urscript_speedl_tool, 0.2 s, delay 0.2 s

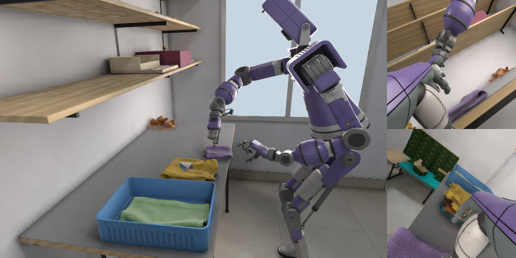R 99 481 1196, -5 98 -21, -23 -21 -95, 47, tips 15 4 124, 15 89 126, 7 44 74, -10 40 66. L 245 540 1195, -70 56 44, 48 83 -30, 53, tips 15 0 125, 15 -94 125, 7 -43 74, -10 -40 66. Base. Camera 569, -1 32 95, 100 3 0

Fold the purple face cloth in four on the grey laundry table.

speedl(in_tool([0.000, 0.000, 0.000, 0.00, 0.00, 0.00]), a=5) # right
rq_move(131) # right
set_thumb([0.000, 0.000, 0.000]) # right
set_index([0.000, 0.000, 0.000]) # right
set_middle([0.000, 0.000, 0.000]) # right
set_ring([0.000, 0.000, 0.000]) # right
speedl(in_tool([0.019, 0.028, 0.021, 0.31, -0.04, -0.02]), a=5) # left
rq_move(110) # left
set_thumb([0.000, 0.006, 0.000]) # left
set_index([0.000, -0.006, 0.000]) # left
set_middle([0.000, 0.000, 0.000]) # left
set_ring([0.000, 0.000, 0.000]) # left
set_base([0.000, 0.000, 0.00])
